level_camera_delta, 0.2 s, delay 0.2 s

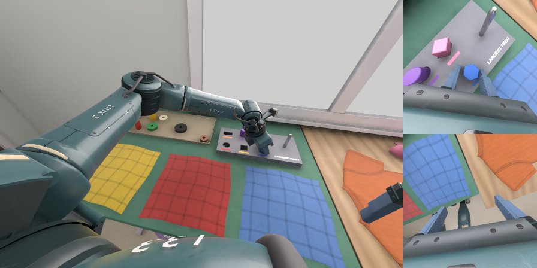R 357 289 83, 0 100 0, 91 0 -41, 110. L 241 432 411, 47 87 14, 28 1 -96, 41. Base. Head 24 41. Camera 1254, 0 66 75, 100 0 0

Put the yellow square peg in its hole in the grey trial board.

L498481500500499500501 B500500500
